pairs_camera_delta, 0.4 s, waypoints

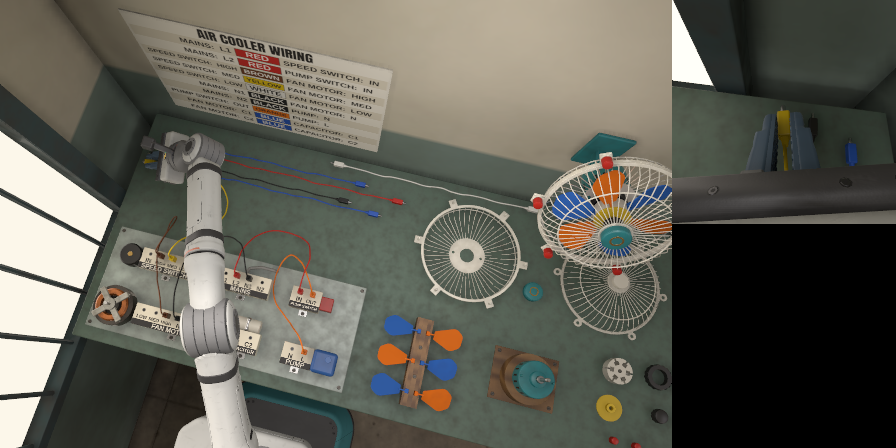R -443 -150 1245, -73 -1 68, 10 -99 10, 11. Base. Camera 1255, 0 -27 -96

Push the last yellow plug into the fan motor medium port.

position x=+1 y=+41 z=-68 rotation rx=+6.5 ry=+14.1 rz=-8.9 grip=-11
